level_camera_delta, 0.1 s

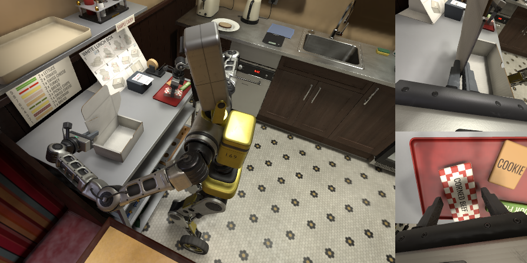R -73 900 1112, -17 98 4, 19 0 98, 78. L -407 809 661, 31 41 86, 94 -1 -34, 6. Base. Camera 938, 7 75 66, 100 -9 0

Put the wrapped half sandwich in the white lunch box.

R500510500500501500498 L500500500500500500494 B500500500
